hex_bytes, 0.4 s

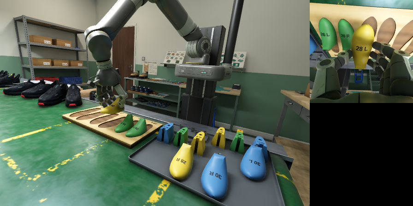R -177 190 666, 16 95 26, -85 0 53, 49, tips 0 -37 175, 30 38 177, 0 35 178, -30 29 178. Base. Camera 317, 2 26 97, 100 -7 0

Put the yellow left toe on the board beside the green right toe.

8A98CAA5E800800800C68800800800800800800800800800800800800800800800
